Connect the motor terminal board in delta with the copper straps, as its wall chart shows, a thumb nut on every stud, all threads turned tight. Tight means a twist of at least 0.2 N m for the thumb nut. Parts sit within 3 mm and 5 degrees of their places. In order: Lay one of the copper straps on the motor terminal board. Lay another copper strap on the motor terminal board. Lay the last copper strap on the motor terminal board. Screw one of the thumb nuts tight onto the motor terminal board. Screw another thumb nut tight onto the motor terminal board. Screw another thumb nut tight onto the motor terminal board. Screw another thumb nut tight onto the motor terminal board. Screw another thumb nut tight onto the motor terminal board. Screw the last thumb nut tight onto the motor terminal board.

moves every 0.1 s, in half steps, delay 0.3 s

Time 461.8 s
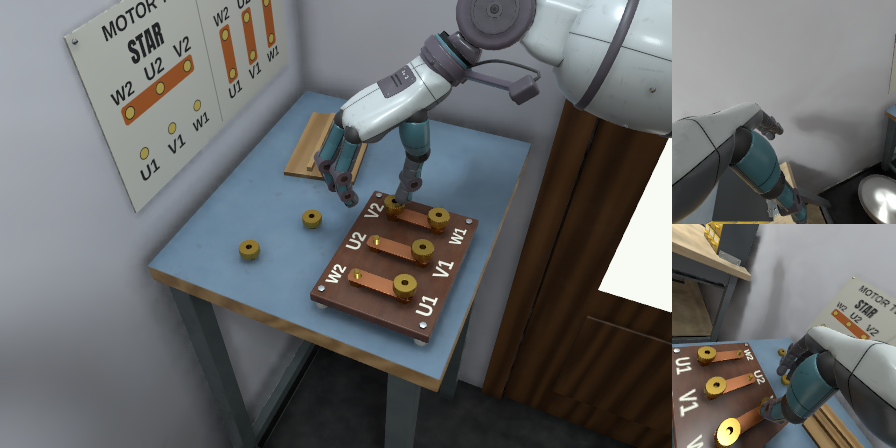C546 R509626383484599495404484475042t536521654i533582654m509584655e643586351 L430562268500600500591500457119t521513652i530370654m506370654e505569177

R508514484t493517496
Rt495512497
R494510494t495510497
Rt496509498
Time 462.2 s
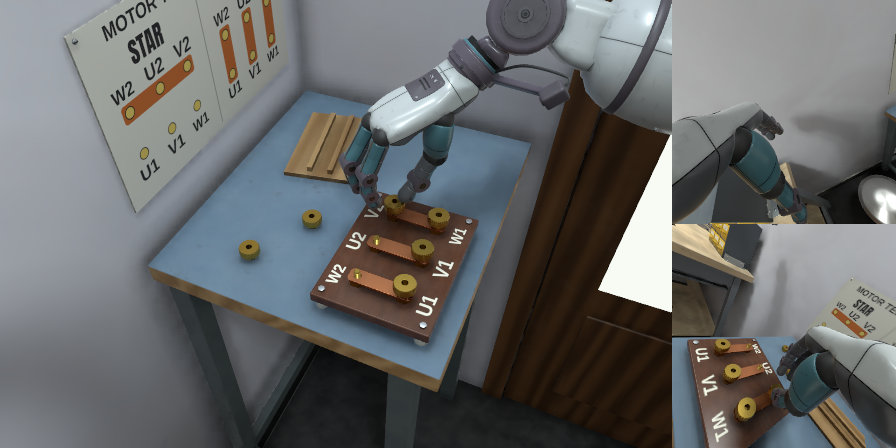C546 R515627381482598495405481475024t525539652i533582654m509584655e651587350 L429562269500600500590500457119t521513652i530370654m506370654e505569177

Rt496508498
Rt497507498
R495492497t497507498
R495468497t499505498
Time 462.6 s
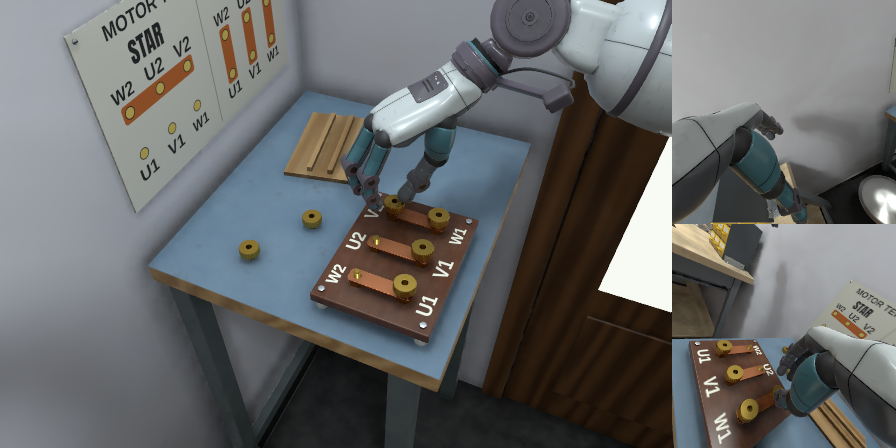C546 R515627381481598495405480475025t521538652i533582654m509584655e651588350 L429561269500600500591500457119t521513652i530370654m506370654e505569177

R497458498t500504499
R501472498t502498500
R513496499t502492502i500501500
R521502504t502491502
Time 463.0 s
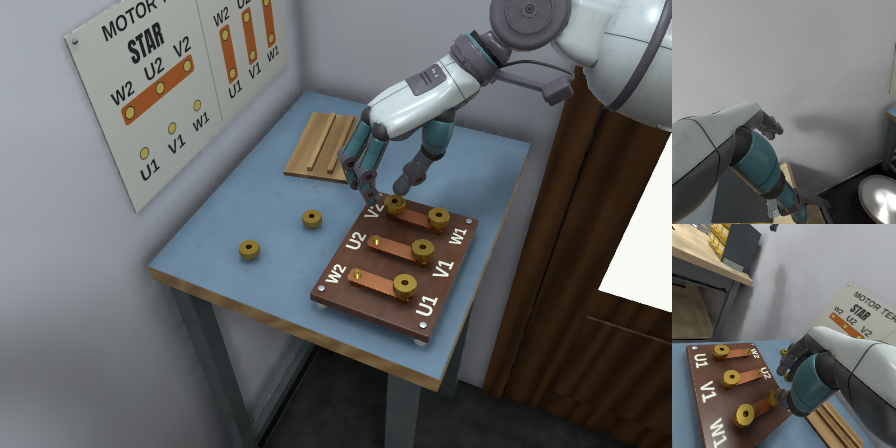C546 R514621381480598495405480475021t519542651i533582654m509584655e651586351 L429561269500600500591500458119t521513652i530370654m506370654e505569177

R519506507
R510516504
R503524499
R499532497
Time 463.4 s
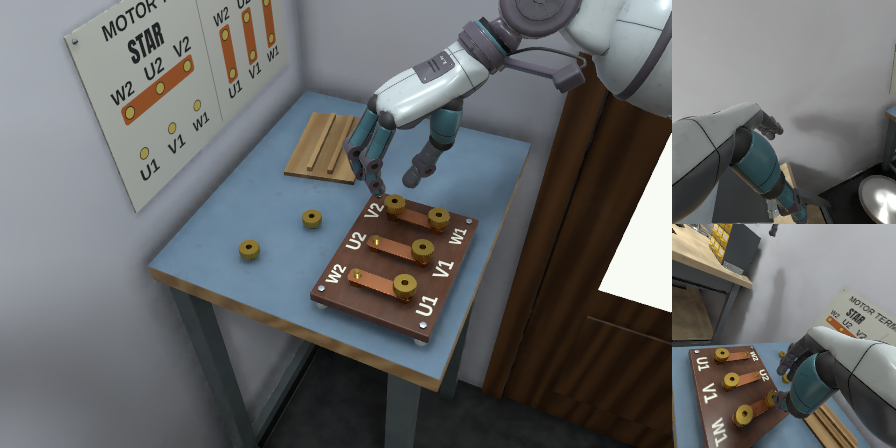C546 R517621381480598495405479475030t521533653i534583654m509584655e654586351 L429562269500600500591500457119t521513652i530370654m506370654e505569177

R500530500
R500526500
R502516501
hold
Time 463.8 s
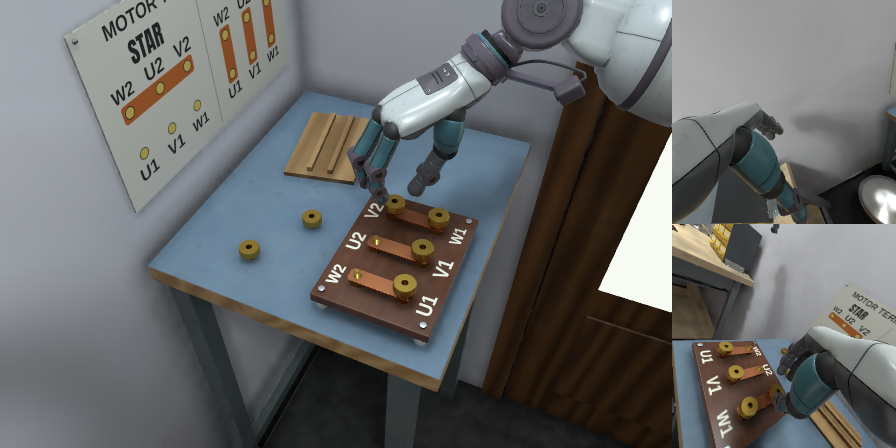C546 R517626381480598495405479475030t521533653i534583654m509584655e654587350 L429562269500600500591500457119t521513652i530370654m506370654e505569177

hold
hold
hold
hold
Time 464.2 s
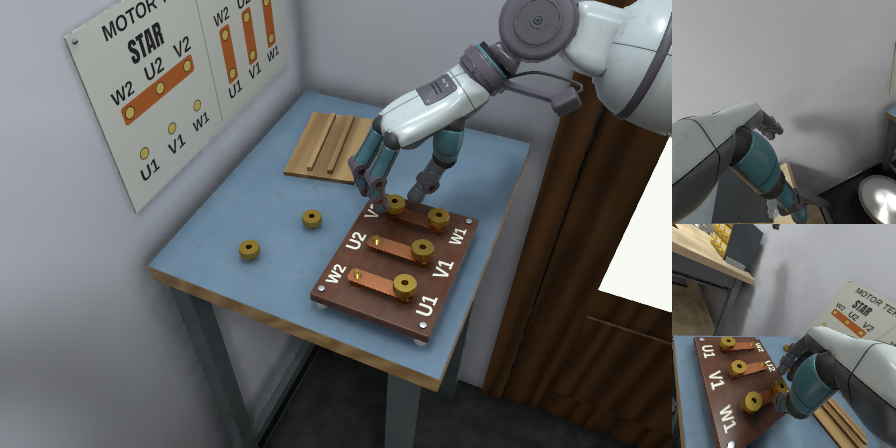C546 R517628381480598495405479475030t521533653i534583654m509584655e654588349 L429562269500600500591500457119t521513652i530370654m506370654e505569177

R486502477
R471502456
R455504455
R447504475
R448504507t500503500
R460504529
